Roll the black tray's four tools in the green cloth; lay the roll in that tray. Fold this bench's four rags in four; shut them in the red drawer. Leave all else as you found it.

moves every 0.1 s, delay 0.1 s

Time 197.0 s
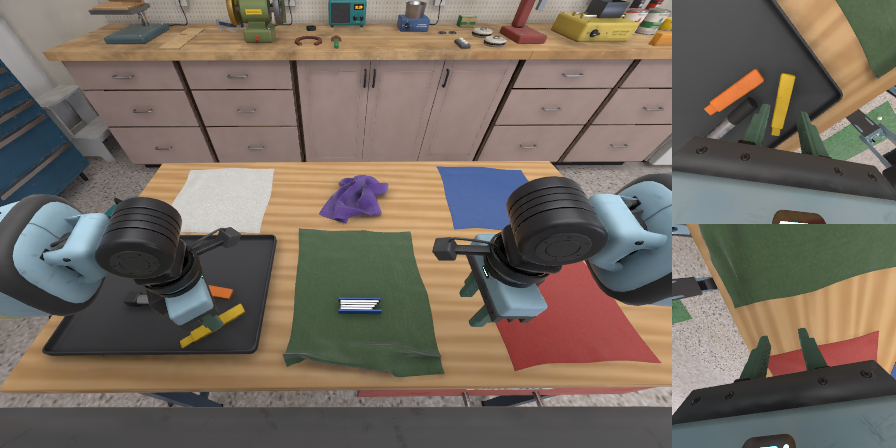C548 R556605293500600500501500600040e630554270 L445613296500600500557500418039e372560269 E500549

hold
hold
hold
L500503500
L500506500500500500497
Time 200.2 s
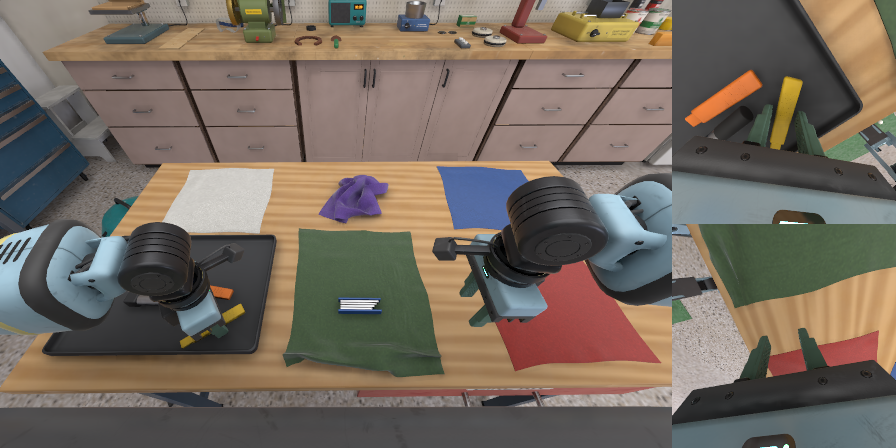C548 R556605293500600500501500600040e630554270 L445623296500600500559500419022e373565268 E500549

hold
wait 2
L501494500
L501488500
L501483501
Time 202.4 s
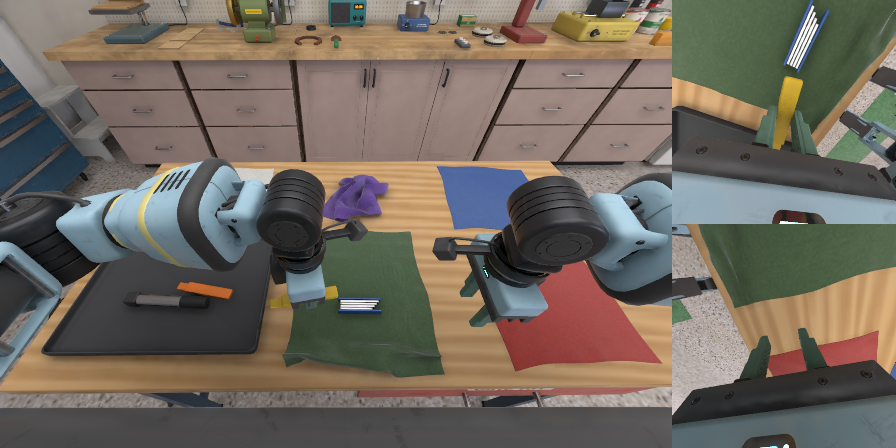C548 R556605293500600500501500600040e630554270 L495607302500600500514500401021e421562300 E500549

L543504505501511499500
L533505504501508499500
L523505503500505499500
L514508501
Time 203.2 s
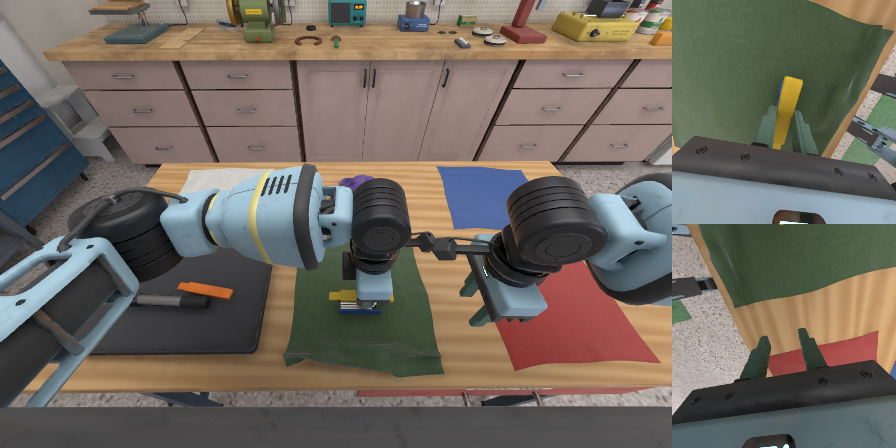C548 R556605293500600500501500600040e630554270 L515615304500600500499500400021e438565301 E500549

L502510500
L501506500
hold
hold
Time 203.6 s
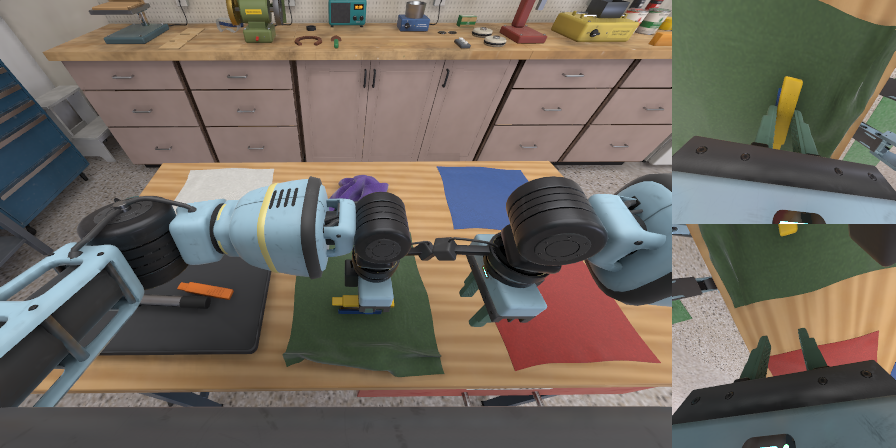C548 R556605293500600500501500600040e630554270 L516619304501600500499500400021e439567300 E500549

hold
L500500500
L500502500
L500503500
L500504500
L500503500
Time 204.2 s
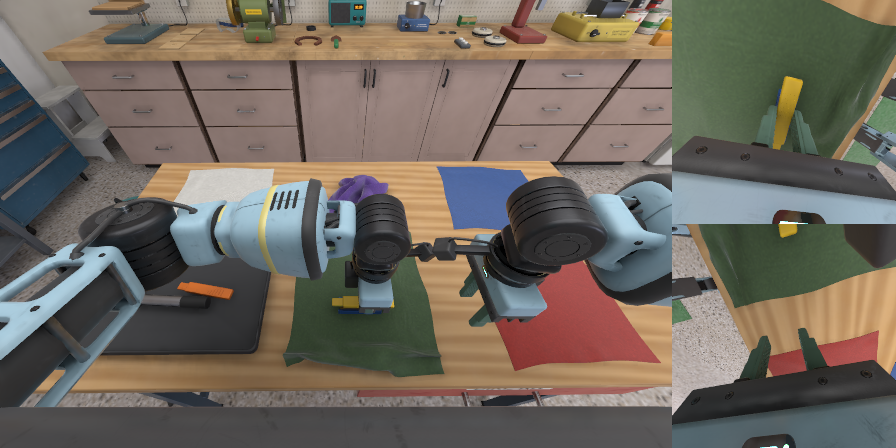C548 R556605293500600500501500600040e630554270 L516619304501600500499500400021e439567300 E500549

L500503500
L500503500
L500504500
L500500500
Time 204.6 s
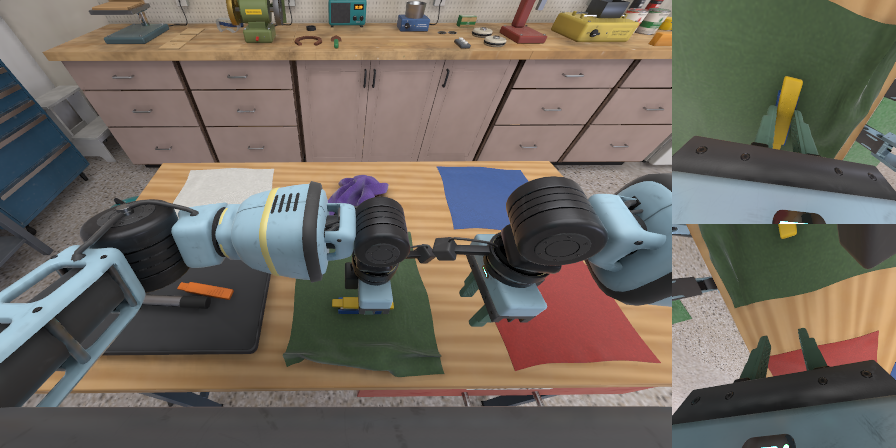C548 R556605293500600500501500600040e630554270 L516620304501600500499500400021e439568300 E500549

hold
hold
hold
hold
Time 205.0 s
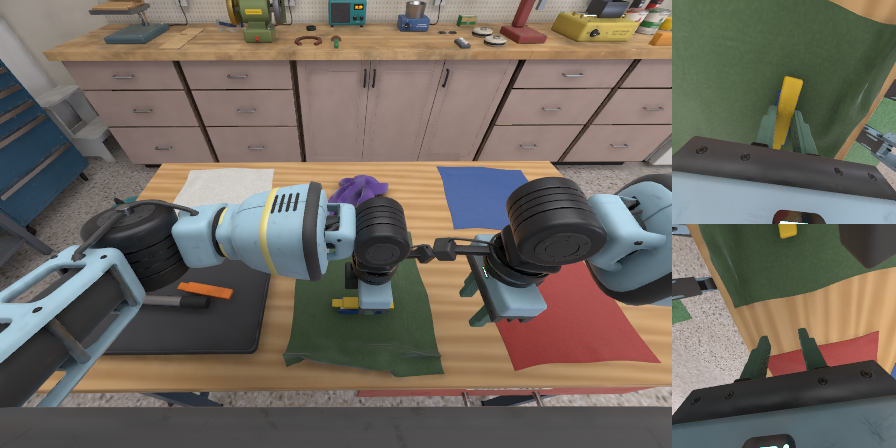C548 R556605293500600500501500600040e630554270 L516620304501600500499500400021e439568300 E500549

hold
L500500500500500500513
hold
hold
hold
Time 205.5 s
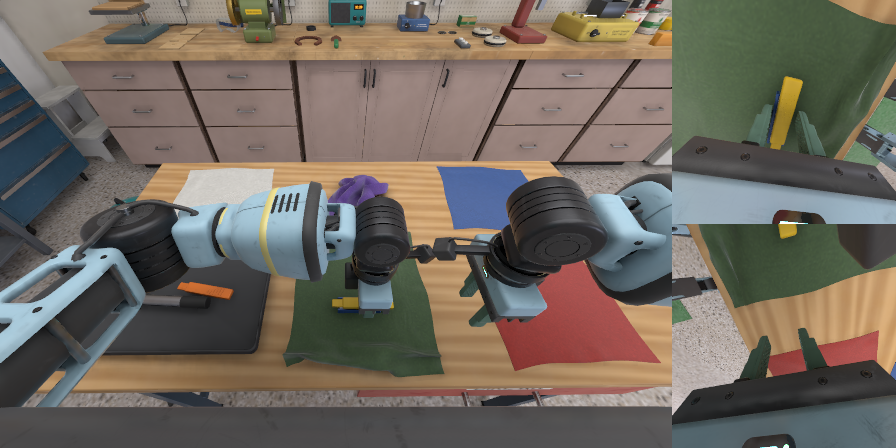C548 R556605293500600500501500600040e630554270 L516620304501600500499500400034e439568300 E500549

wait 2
L500494500
L499488500
L499483500
L499481500
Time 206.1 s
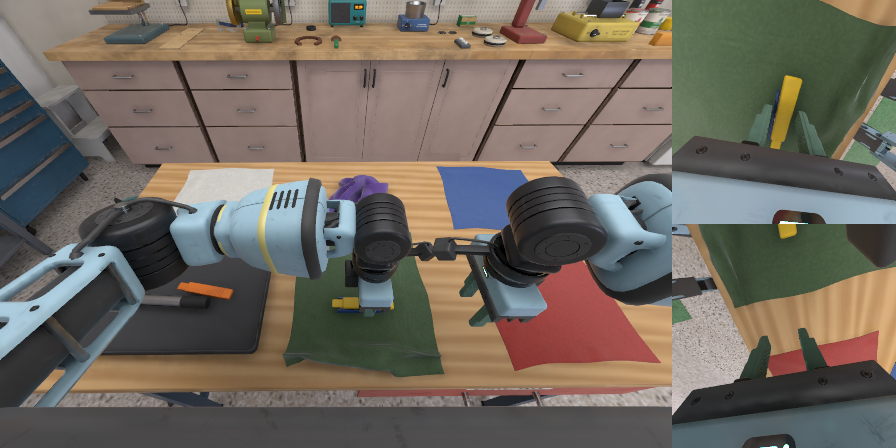C548 R556605293500600500501500600040e630554270 L516617304501600500499500400034e438566301 E500549

L499482500
L497485500
L491490501
L482494502500501501500
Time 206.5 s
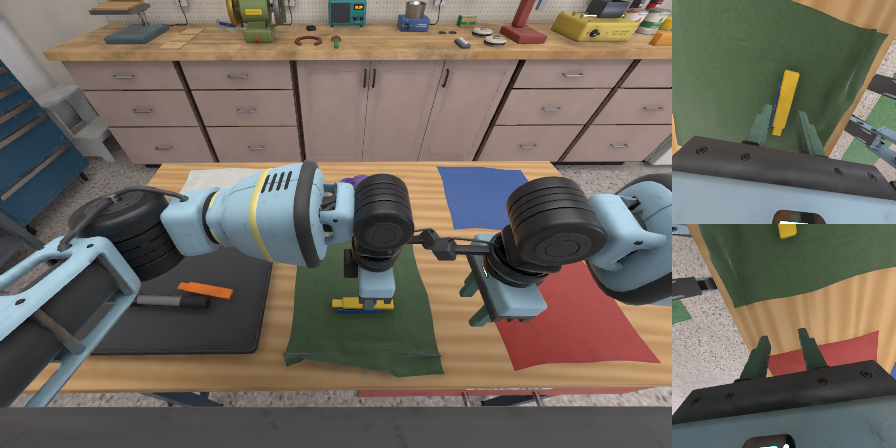C548 R556605293500600500501500600040e630554270 L514609304501600500499500400034e437563301 E500549

L469496503500502501500
L458497504500502500500
L450497504500503500500
L446498504500503500500e448495489
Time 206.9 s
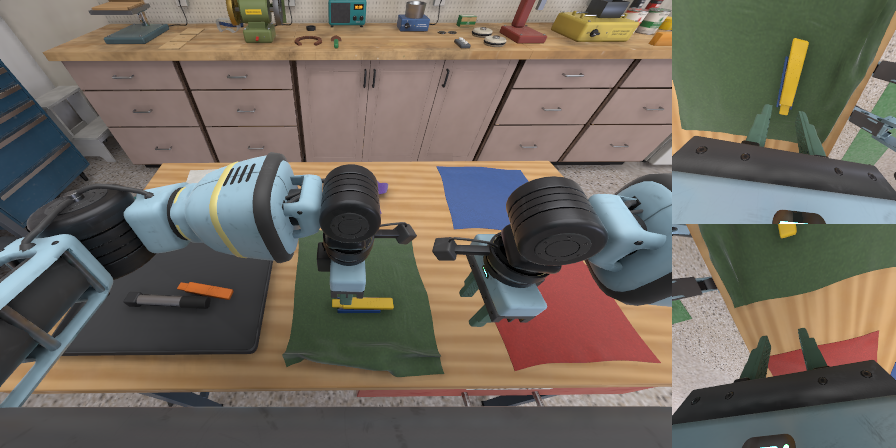C548 R556605293500600500501500600040e630554270 L500608306500600500496500400034e421562300 E500549

L448498505500503500500
L452499504500503500500
L459500504500503501500
L465501503
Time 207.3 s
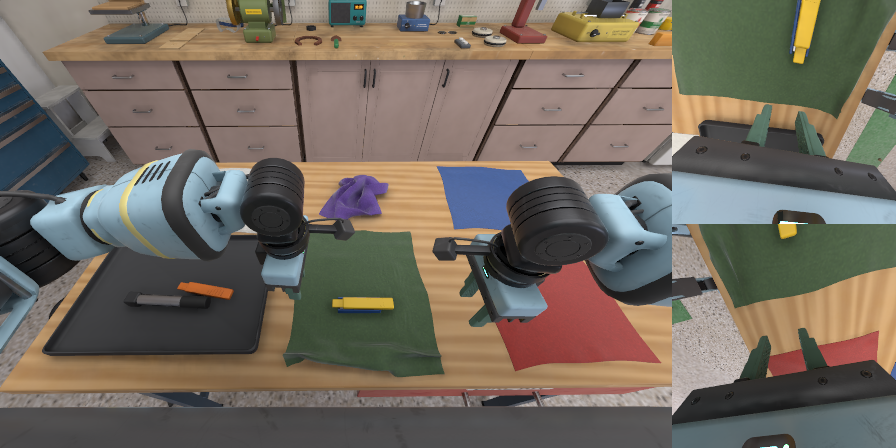C548 R556605293500600500501500600040e630554270 L478607307501600501492501400034e401560293 E500549

L468502503499502500500
L468503503499502500500
L470504502500502500500
L471505502500502500500
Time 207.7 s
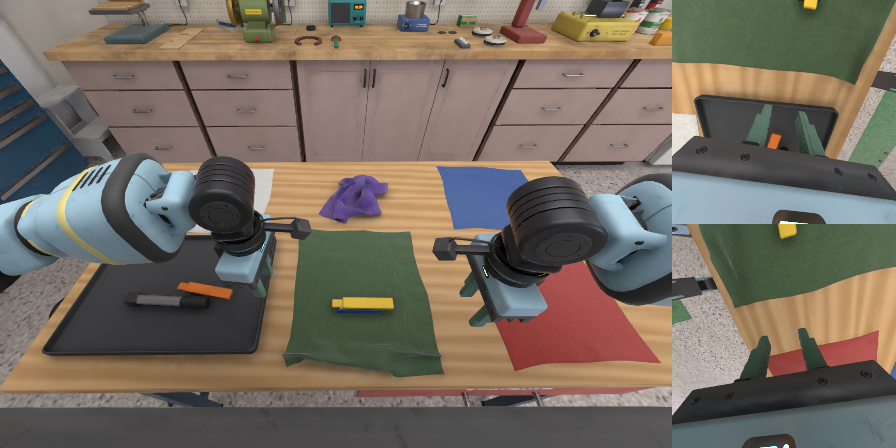C548 R556605293500600500501500600040e630554270 L463608309501600500488500401034e389560286 E500549

L472505502500502500500
L473506502500502501500
L475506502e483495485
L477506502500501500500
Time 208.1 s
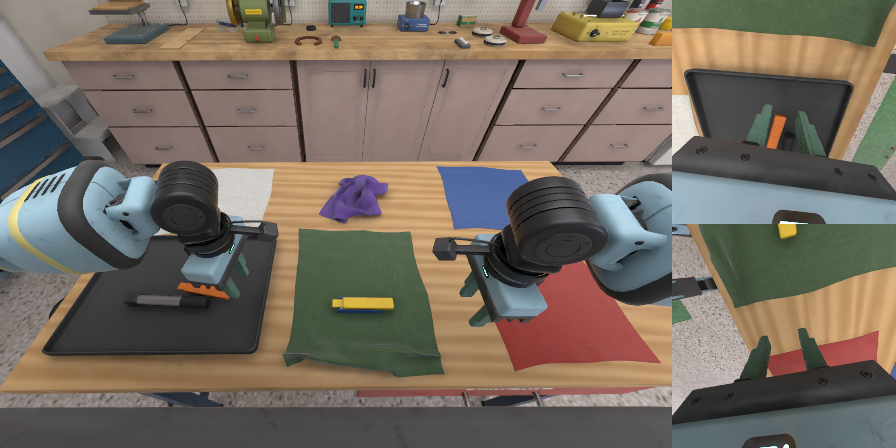C548 R556605293500600500501500600040e630554270 L451611310500600500486500401034e380559279 E500549

L481505502500502500500
L484506501
L488504501
L492503501
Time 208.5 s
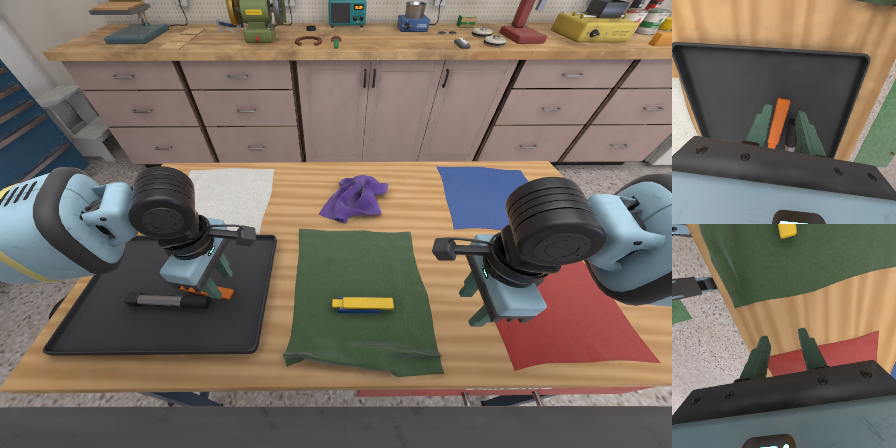C548 R556605293500600500501500600040e630554270 L444613310500600500484500401034e376559274 E500549

hold
hold
hold
L500503500500501500500
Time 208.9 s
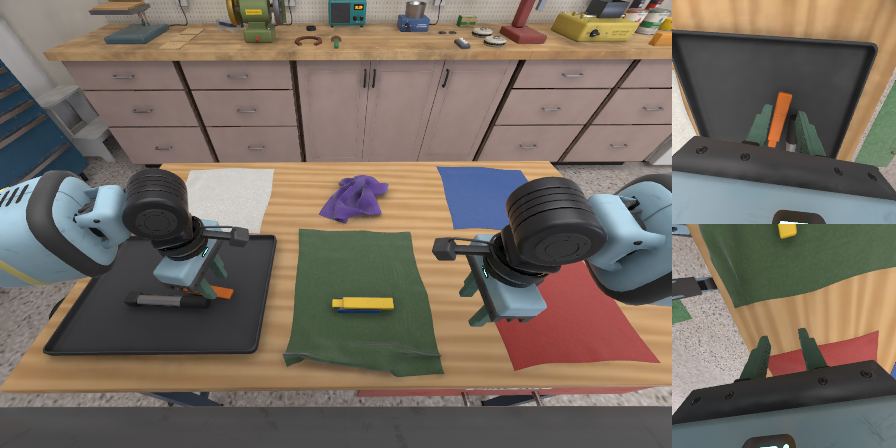C548 R556605293500600500501500600040e630554270 L443614310500600500484500401034e375559273 E500549

L500506500
L501509500
L501511500
L501512500
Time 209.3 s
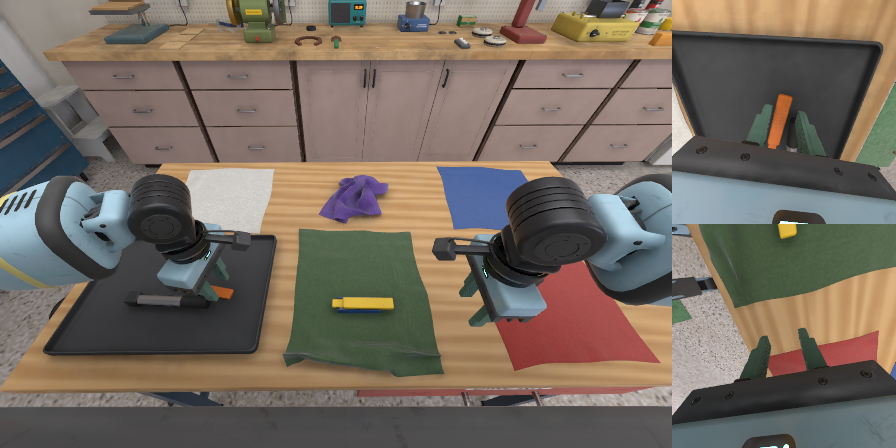C548 R556605293500600500501500600040e630554270 L443618310500600500483500401034e376560273 E500549

L501511501
L501509501501501500500
L500507500
L500504500
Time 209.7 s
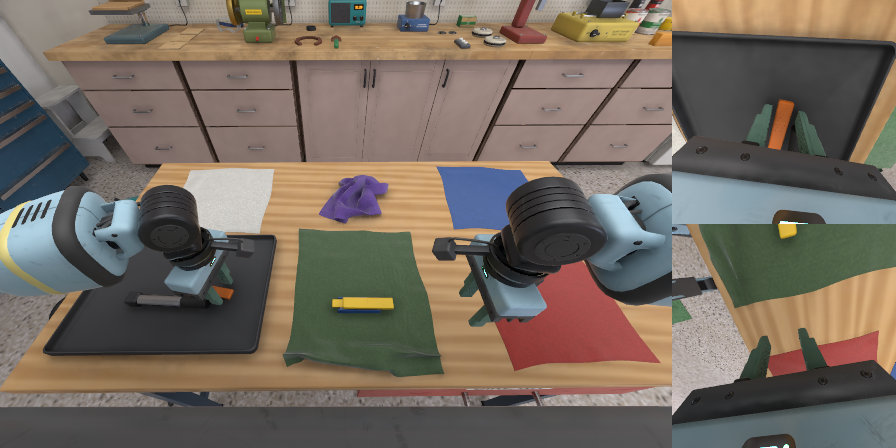C548 R556605293500600500501500600040e630554270 L444621311500600500482500402034e376562273 E500549

hold
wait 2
L500501500
L500502500
L500503500
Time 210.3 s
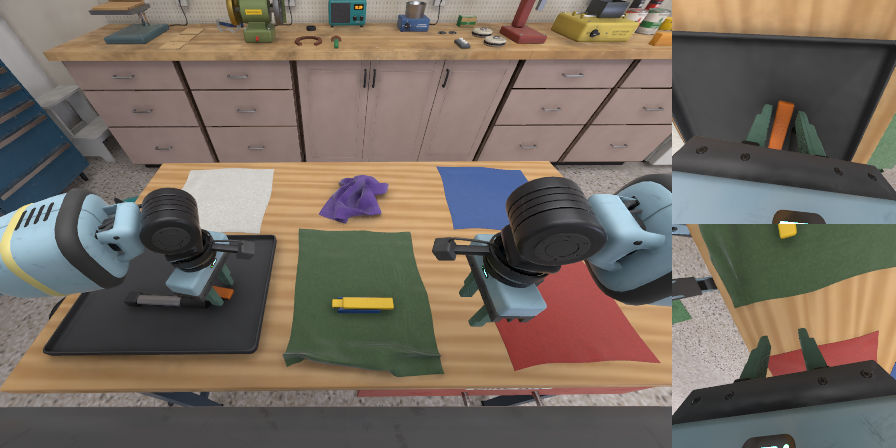C548 R556605293500600500501500600040e630554270 L443622311500600501482501402034e376562273 E500549

L500503500
L500503500
L500504500
L500504500
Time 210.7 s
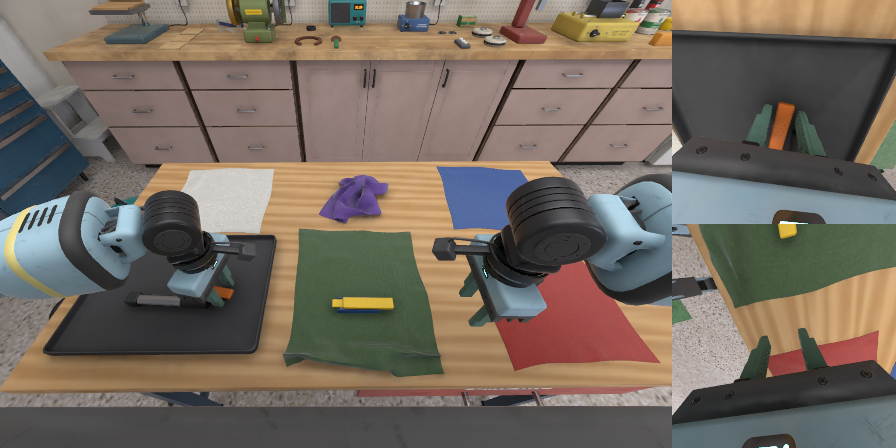C548 R556605293500600500501500600040e630554270 L443623311500600501482501402034e376563273 E500549

L500500500
hold
hold
hold
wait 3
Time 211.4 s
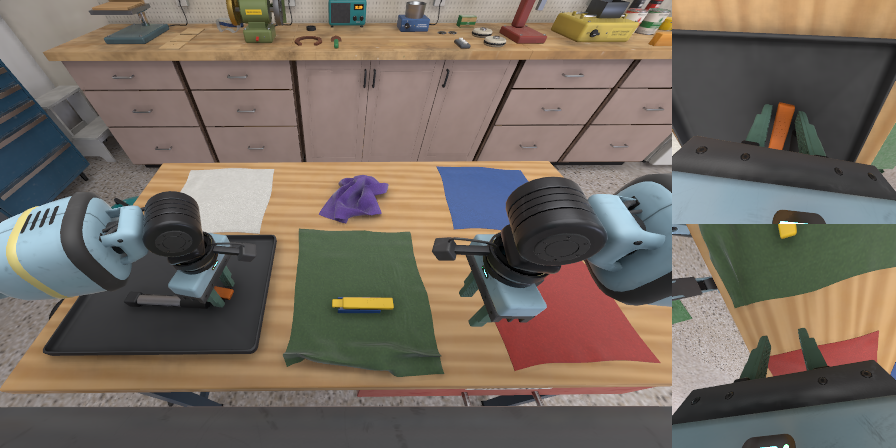C548 R556605293500600500501500600040e630554270 L443623311500600501482501402034e376563273 E500549

L500499499
hold
L500499500
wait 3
L500500500500500500466
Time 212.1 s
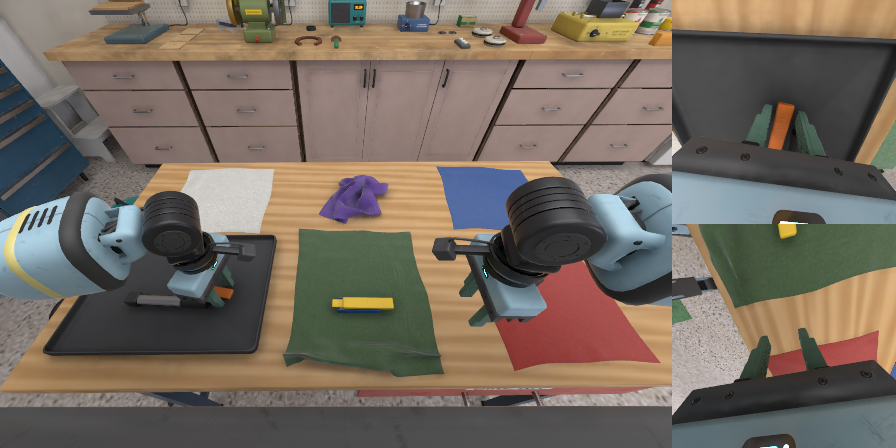C548 R556605293500600500501500600040e630554270 L443623311500600501482501402034e376563273 E500549

hold
hold
hold
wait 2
L501494500
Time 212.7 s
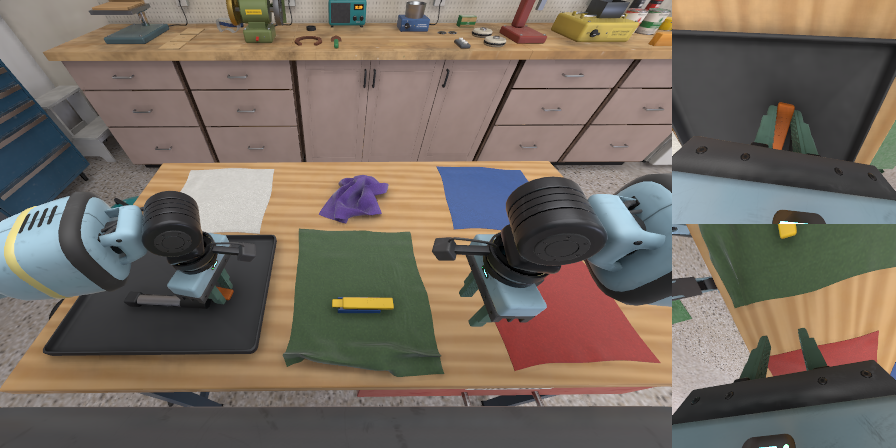C548 R556605293500600500501500600040e630554270 L443623311500600501482501402021e376563273 E500549

L501487500
L501481500
L501479500
L502478500
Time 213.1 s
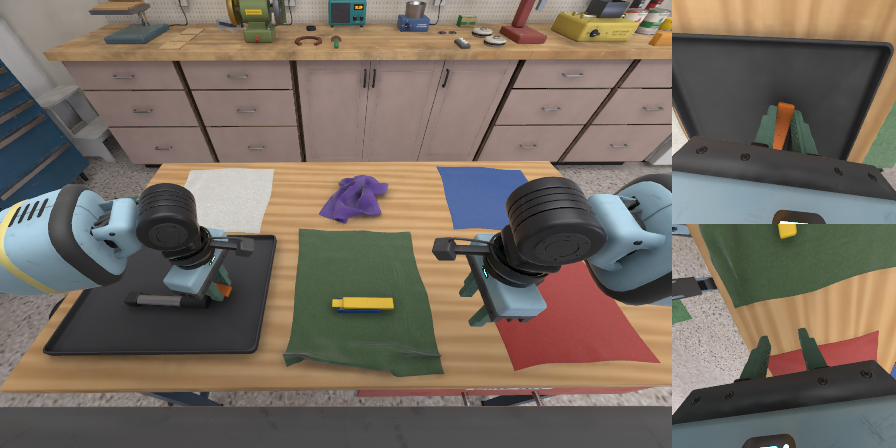C548 R556605293500600500501500600040e630554270 L444617311500600501482501402021e376560274 E500549

L503480501
L506485500
L511490499499499500500
L522493498499498500500
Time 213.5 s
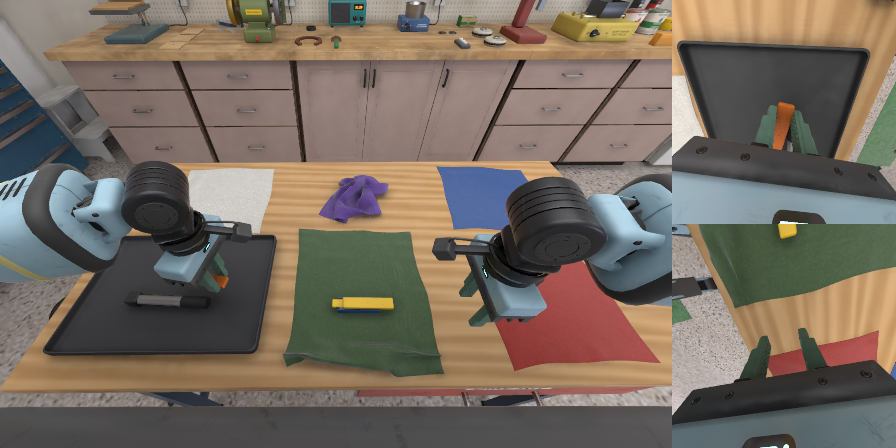C548 R556605293500600500501500600040e630554270 L447609310500600500483500402021e378558276 E500549

L534494498500498500500
L545495496500497500500e533502529
L552496495500496500500e540502531
L556496495500496500500e546503530
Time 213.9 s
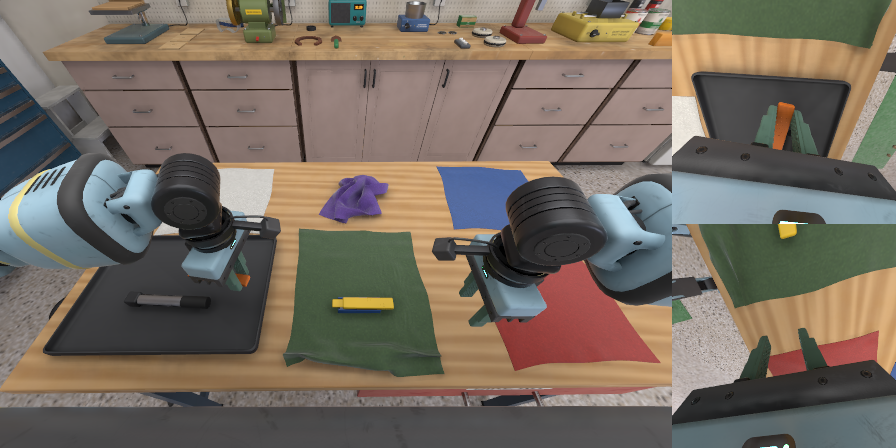C548 R556605293500600500501500600040e630554270 L462607309500600500486500401021e391559287 E500549

L557497495500497499500e549503527
L553499495500497499500
L550500496500497500500
L551500496500496500500
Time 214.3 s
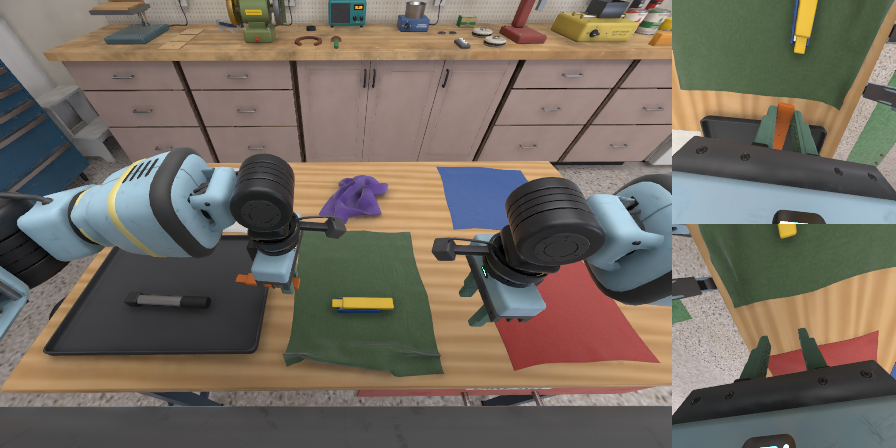C548 R556606293500600500501500600040e630554270 L485606307500600500492500400021e412561298 E500549

L553502496501496499500
L553503496501497499500
L551503496500497500500
L543503496500497500500
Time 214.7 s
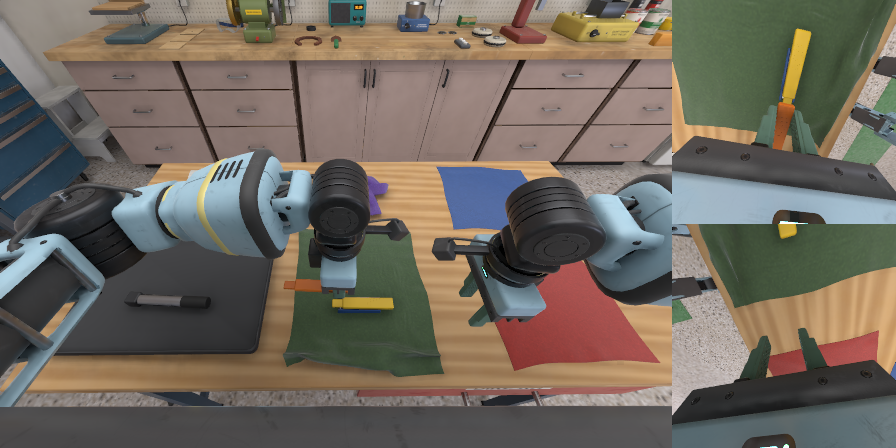C548 R556605293500600500501500600040e630554270 L508607305500600500497500400021e434562301 E500549

L534504497
L523507498500499499500
L513509499e512501499
L508513500
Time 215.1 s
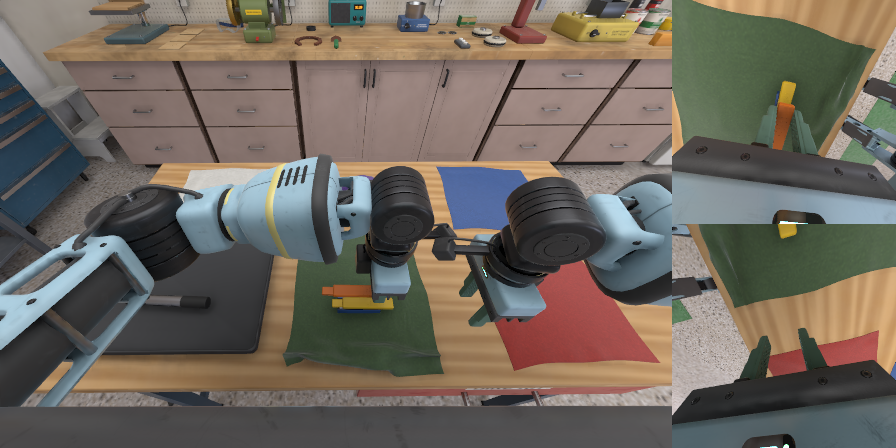C548 R556605293500600500501500600040e630554270 L522610304500600500500500400021e445563301 E500549

L506514500
L504514500
L503511500
L501507500
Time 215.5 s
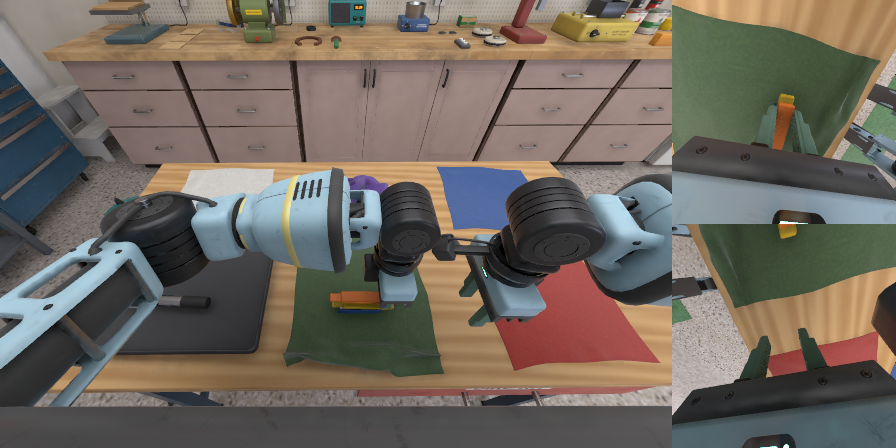C548 R556605293500600500501500600040e630554270 L524615304500600500500500400021e447566300 E500549

hold
hold
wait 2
L500502500
L500503500
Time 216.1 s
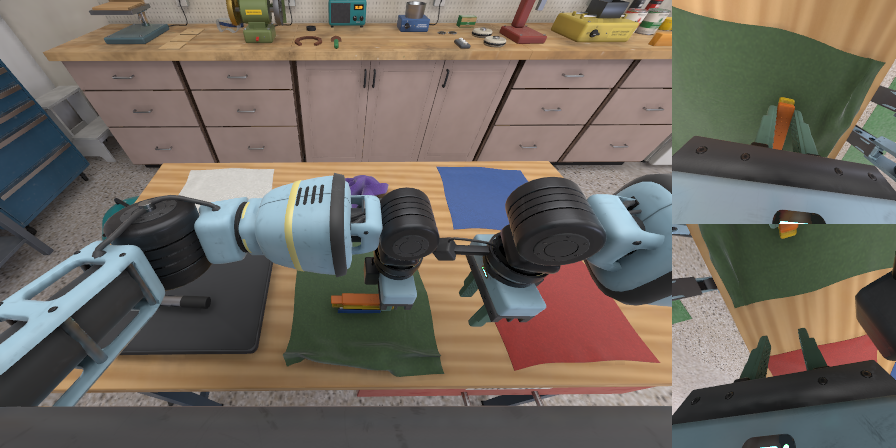C548 R556605293500600500501500600040e630554270 L524617304501600500499500400021e447566300 E500549

L500504500
L500504500
L500503500
L500500500
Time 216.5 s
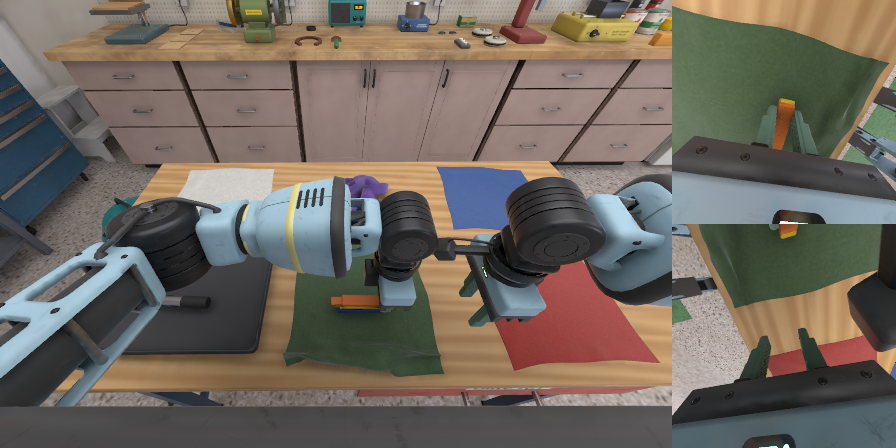C548 R556605293500600500501500600040e630554270 L524618304500600500500500400021e447567300 E500549

hold
hold
hold
hold
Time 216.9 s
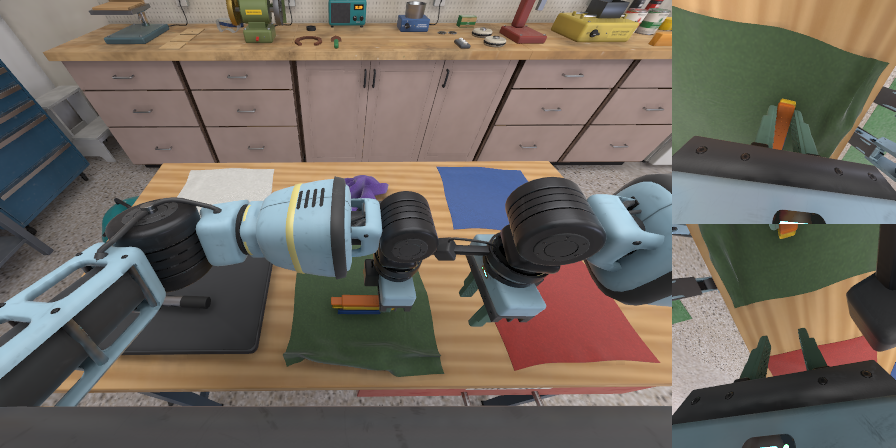C548 R556606293500600500501500600040e630554270 L524618304500600500500500400021e447567300 E500549

hold
L500500500500500500513
hold
hold
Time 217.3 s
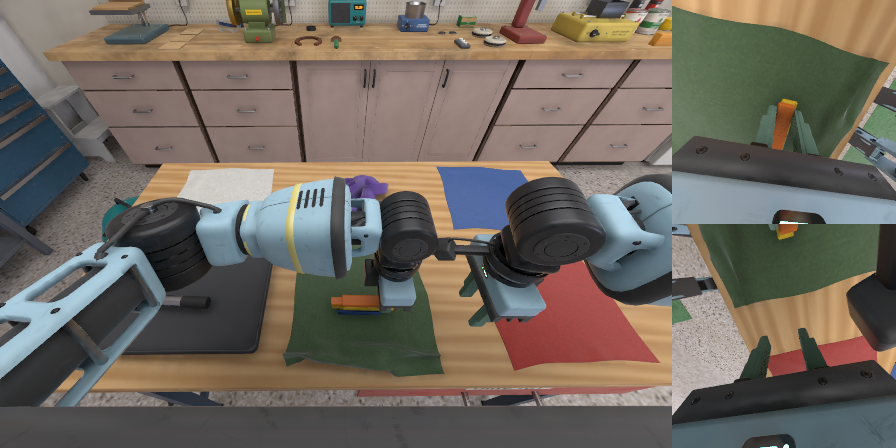C548 R556605293500600500501500600040e630554270 L524618304500600500500500400034e447567300 E500549

hold
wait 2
L500495500
L499489500
L499484501
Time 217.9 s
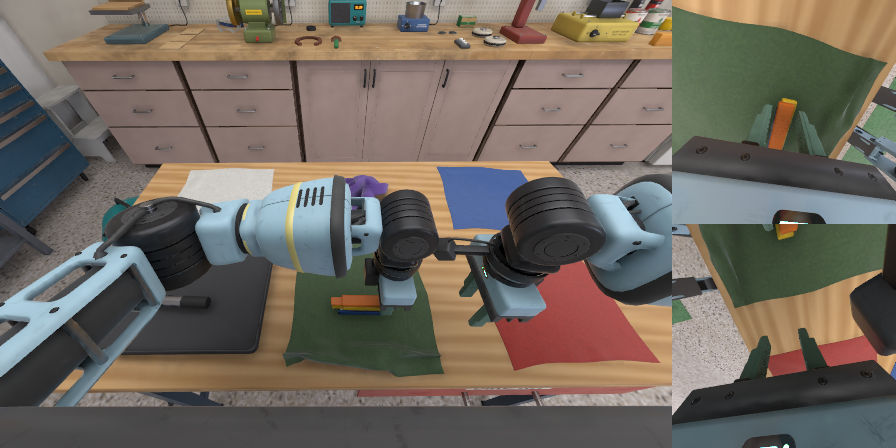C548 R556605293500600500501500600040e630554270 L524616304500600500499500400034e447566300 E500549

L499483501
L499484500
L497488500
L493492500
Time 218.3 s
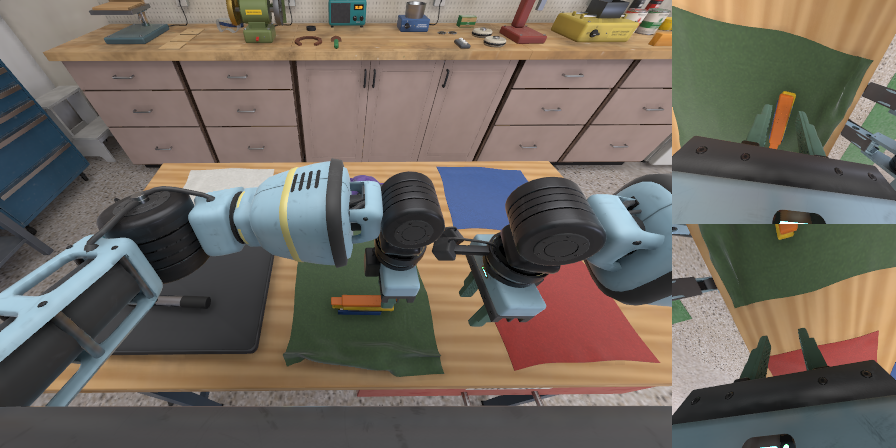C548 R556605293500600500501500600040e630554270 L523609304500600500499500400034e446563301 E500549

L487494500
L479496501
L471496501500500500503
L463497501
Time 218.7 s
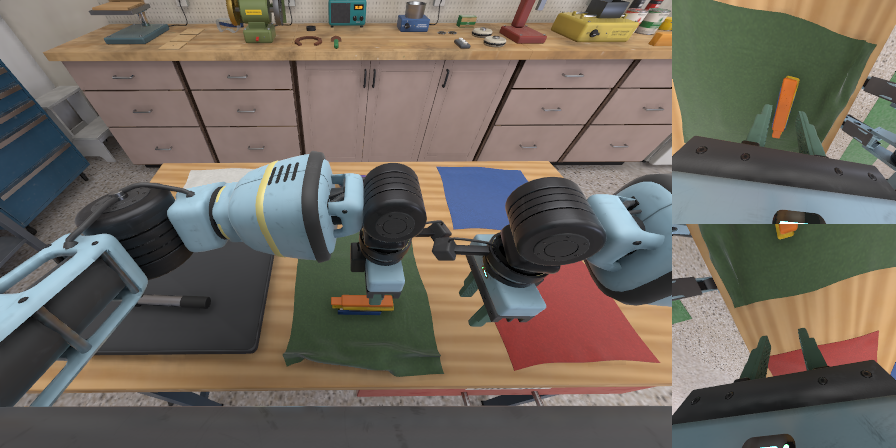C548 R556606293500600500501500600040e630554270 L512607305501600500499500400037e438562302 E500549

L457497501
L451497501
L448498501500500501504e449496491
L446498501e448495487
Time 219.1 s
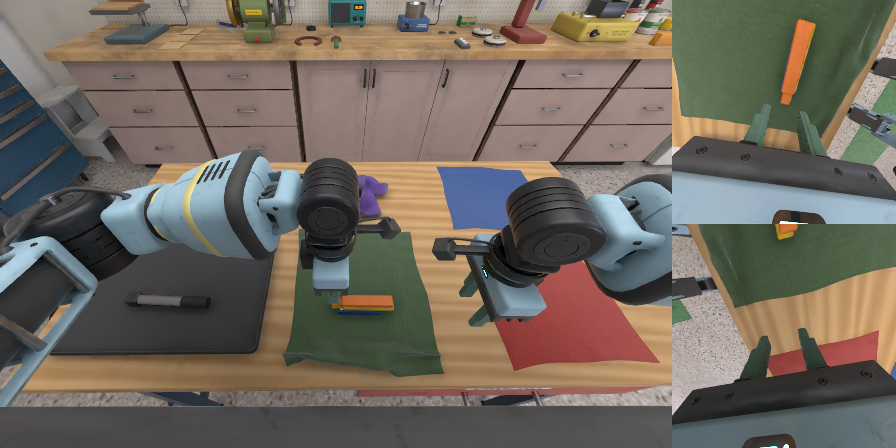C548 R556605293500600500501500600040e630554270 L491606305500600501500501400041e418562299 E500549

L445498502e447495482
L444499502
L446499501
L449500501
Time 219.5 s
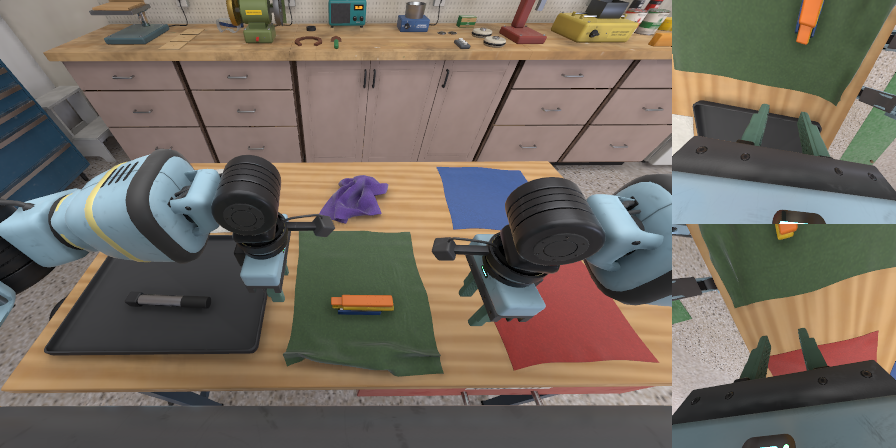C548 R556606293500600500501500600040e630555270 L470605306500600500500500400041e395561290 E500549

L452499501
L453500501
L452501501
L450502501
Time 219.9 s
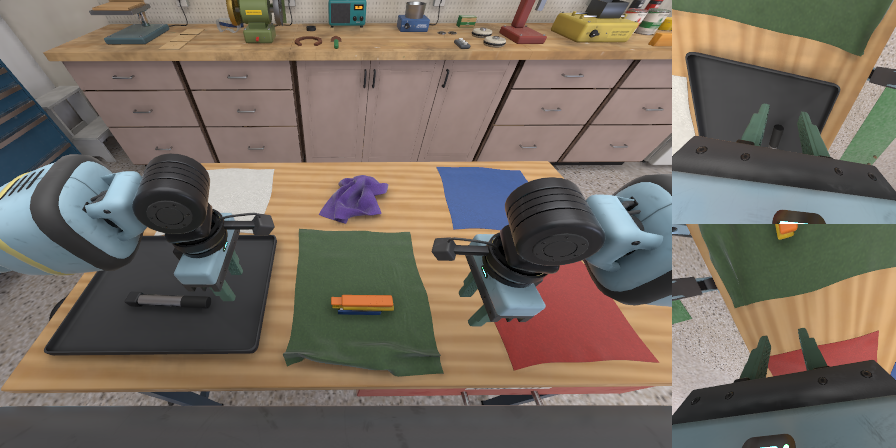C548 R556606293500600500501500600040e630555270 L449605306500600500499500400041e378559277 E500549

L448502502
L448502502
L448503501
L451503501
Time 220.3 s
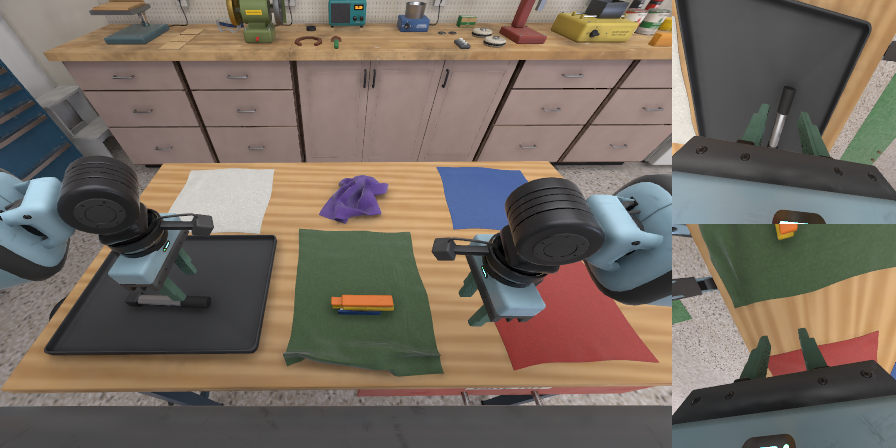C548 R556606293500600500501500600040e630555270 L427606307500600500499500400041e366555260 E500549

L455504501
L461504501
L466504501
L474505501
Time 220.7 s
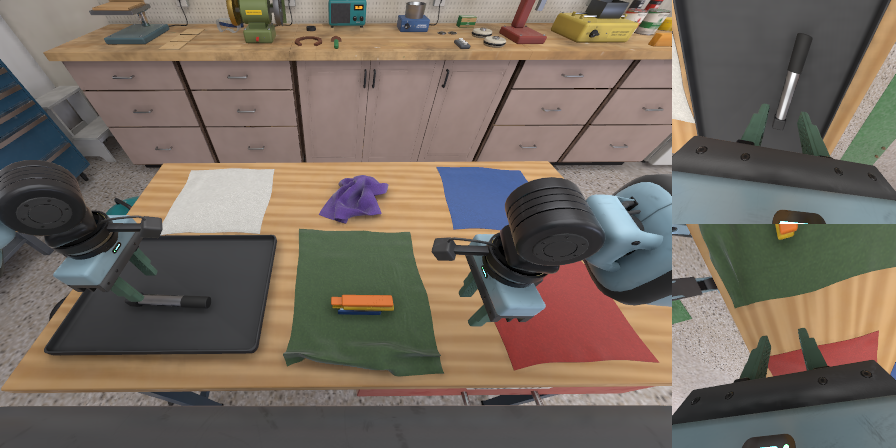C548 R556606293500600500501500600040e630555270 L409608307500600500500500400041e360552248 E500549

L481506500
L486508500500501500500
L489510500500502500500
L493511500500502500500
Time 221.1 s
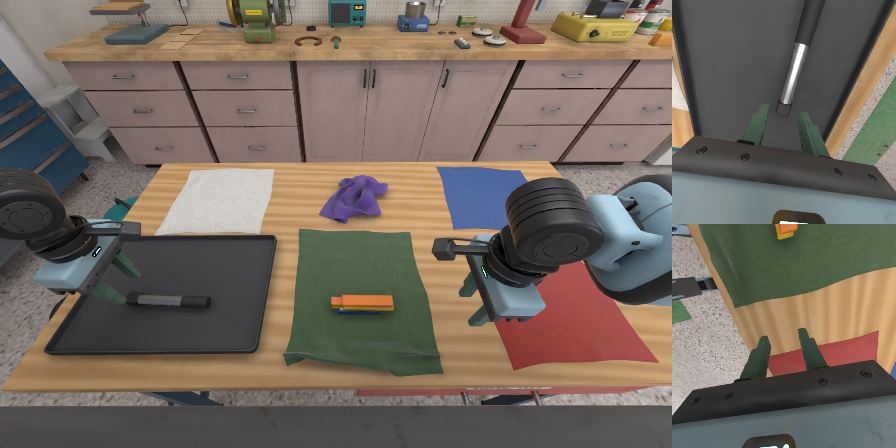C548 R556606293500600500501500600040e630555270 L402612307501600500498500400041e358552244 E500549

L496509500500502500500
L498505500
hold
hold
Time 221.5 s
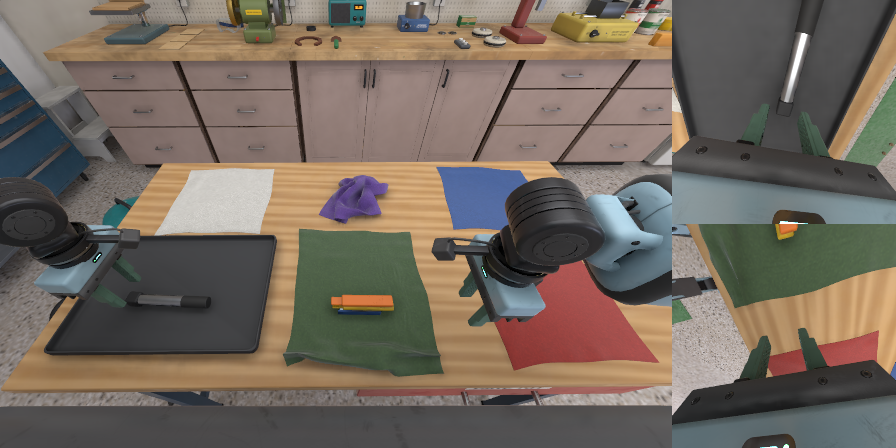C548 R556606293500600500501500600040e630555270 L401614307501600500496500400041e358552244 E500549

L500503500
L500507500
L500510500
L500511500500500500497
L500512499e500499501
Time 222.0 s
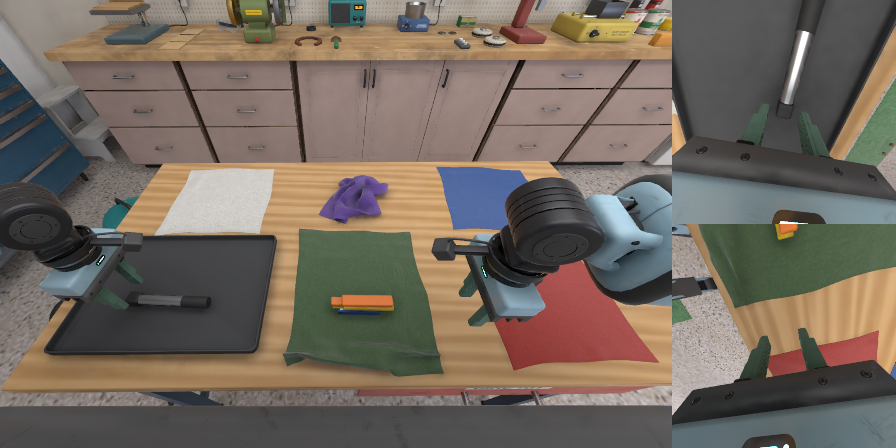C548 R556606293500600500501500600040e630555270 L401617307501600500496500400041e358553244 E500549

L500512499
L500509500
L500507500
L500504500
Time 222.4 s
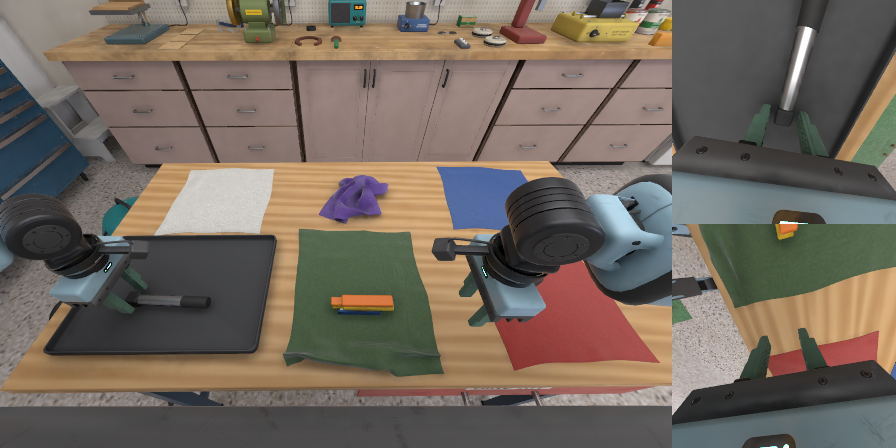C548 R556606293500600500501500600040e630554270 L401622307500600500496500400038e359553244 E500549

hold
hold
L500500499500500500462
hold
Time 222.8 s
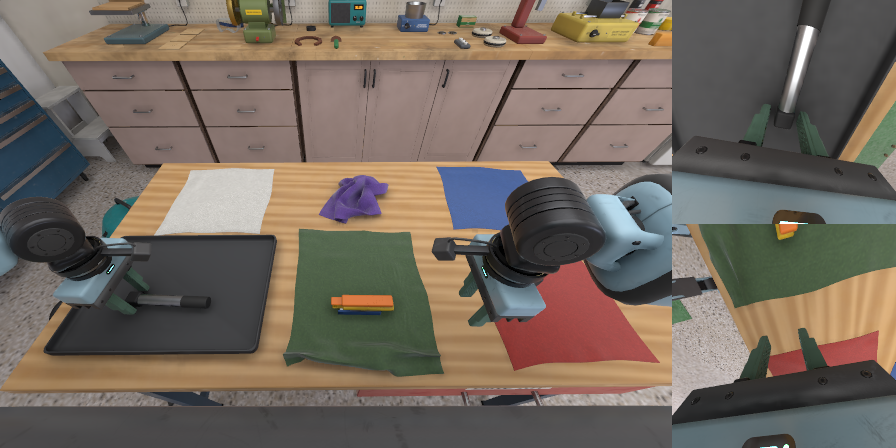C548 R556606293500600500501500600040e630554270 L401622307500600500496500400036e359553244 E500549

hold
hold
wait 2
L500494501
L500487501
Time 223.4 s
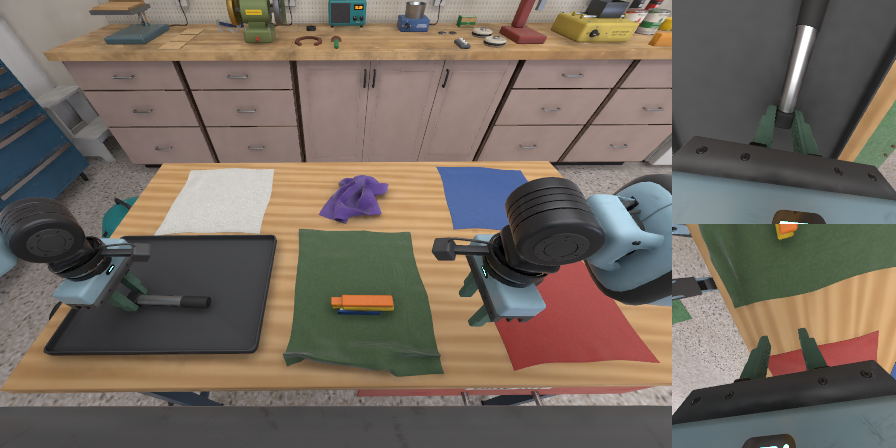C548 R556606293500600500501500600040e630554270 L401621307500600500496500400023e359553244 E500549

L500482500
L501479500
L502479501
L502482501
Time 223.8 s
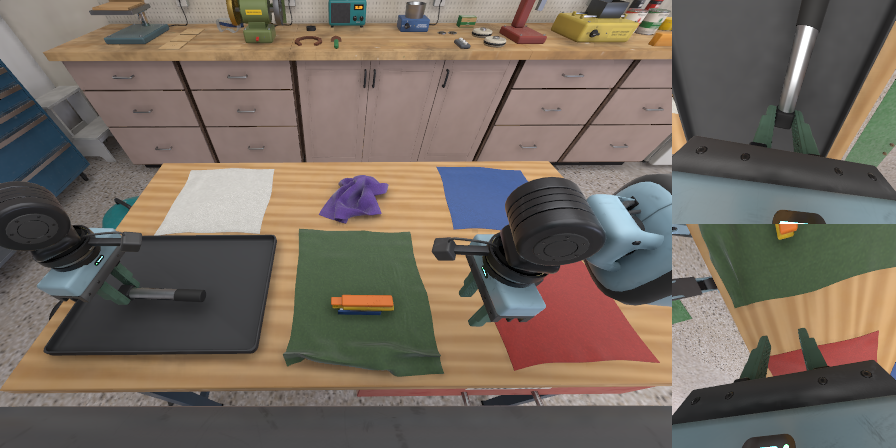C548 R556606293500600500501500600040e630554270 L402612307500600500496500400023e358551244 E500549

L505487502
L509492501
L519494502
L530495503
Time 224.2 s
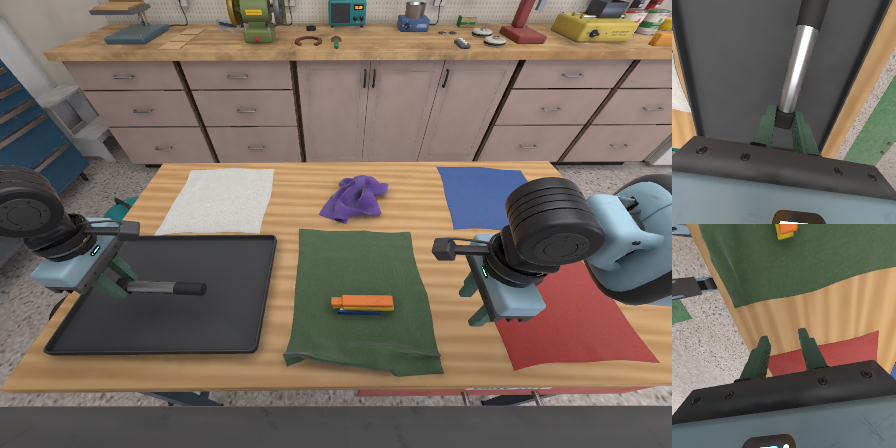C548 R556606293500600500501500600040e630554270 L406609308500600500496500400023e359551247 E500549

L540496504
L546496504
L552496504e520507539
L554497505e524506541
